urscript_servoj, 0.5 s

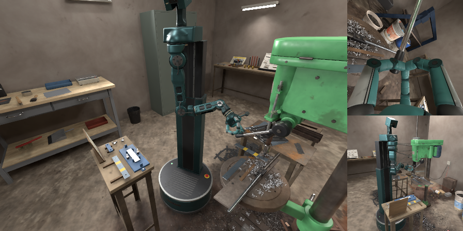R joints -109 -3 110 -44 -62 123, 161 409 971, 88 42 -20, 47 -74 49, 0, tips 0 -6 135, 6 3 135, -6 4 135. Torso joints 717. Base. Camera 981 446 1503, -77 -43 -47, -47 88 -4
servoj([-1.9024, -0.0604, 1.9266, -0.7730, -1.0829, 2.1521])
rq_move(255)
set_thumb([0.000, -0.006, 0.135])
set_index([0.006, 0.003, 0.135])
set_middle([-0.006, 0.004, 0.135])
set_torso([0.717])
set_base([0.000, 0.000, 0.0000])

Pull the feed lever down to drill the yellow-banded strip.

servoj([-1.8893, -0.0536, 1.9014, -0.7675, -1.0630, 2.1549])
set_thumb([0.000, -0.001, 0.128])
set_index([-0.005, -0.003, 0.124])
set_middle([0.005, -0.003, 0.124])
set_base([0.000, 0.000, -0.0002])
